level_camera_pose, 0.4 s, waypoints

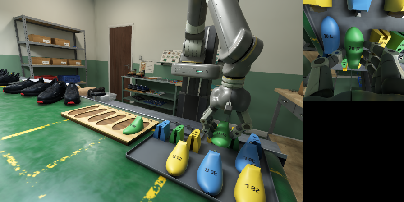R 272 218 466, 13 97 20, -85 0 52, 46, tips 0 -33 175, 30 35 178, 0 36 178, -30 30 178. Base. Camera 317, 2 26 97, 100 -7 0
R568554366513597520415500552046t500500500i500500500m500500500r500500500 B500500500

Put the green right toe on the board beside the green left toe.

R549547375513597521415500552031t500528490i500483496m500487497r500484496
